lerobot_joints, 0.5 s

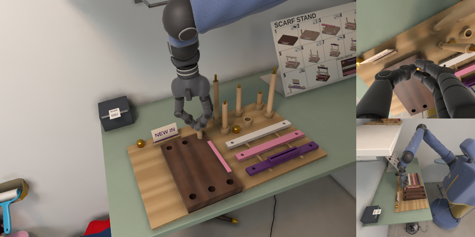R joints 130 8 -113 102 -69 34 -69, 687 94 107, 1 -5 -100, -34 -94 4, 0, tips 0 -9 176, 15 7 177, -15 4 177. Torso joints 420. Base. Camera 90 203 607, 78 -7 -62, -19 -97 -12
{"j1.pos": 129.9, "j2.pos": 8.2, "j3.pos": -113.3, "j4.pos": 101.6, "j5.pos": -68.8, "j6.pos": 34.3, "j7.pos": -69.5, "grip.pos": 0, "thumb_x.pos": 0.0, "thumb_y.pos": -9.2, "thumb_z.pos": 176.0, "index_x.pos": 15.2, "index_y.pos": 6.7, "index_z.pos": 177.3, "middle_x.pos": -15.2, "middle_y.pos": 4.2, "middle_z.pos": 177.0, "t1.pos": 420.5, "forward.pos": 0.0, "left.pos": 0.0, "turn_left.pos": 0.0}

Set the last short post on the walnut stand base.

{"j1.pos": 132.8, "j2.pos": 9.6, "j3.pos": -113.1, "j4.pos": 101.4, "j5.pos": -69.7, "j6.pos": 35.9, "j7.pos": -72.5, "grip.pos": 18, "thumb_x.pos": 0.0, "thumb_y.pos": -25.3, "thumb_z.pos": 176.6, "index_x.pos": 15.2, "index_y.pos": 23.8, "index_z.pos": 178.1, "middle_x.pos": -15.2, "middle_y.pos": 23.6, "middle_z.pos": 178.0, "t1.pos": 421.0, "forward.pos": -0.1, "left.pos": 0.0, "turn_left.pos": 0.0}
